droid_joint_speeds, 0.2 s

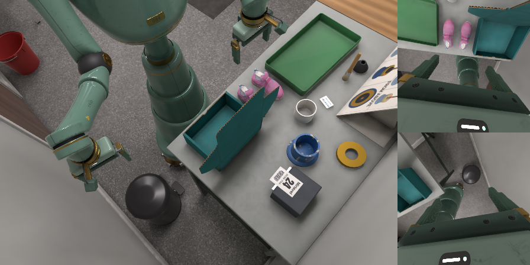R joints 30 -5 24 91 95 156 86, 447 -336 297, 0 0 -100, 0 -100 0, 110. L joints 71 50 -93 118 100 -96 109, 353 204 321, 0 0 -100, 17 -99 0, 110. Torso joints 630. Base. Camera 821 -149 1053, -39 10 -91, 50 86 -13

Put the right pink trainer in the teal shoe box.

[0.00, -0.01, -0.01, 0.01, -0.02, 0.01, 0.00, 0.00, 0.00, 0.01, 0.00, 0.00, 0.00, 0.01, -0.01, 0.00, 0.000, 0.000, 0.000, 0.00]
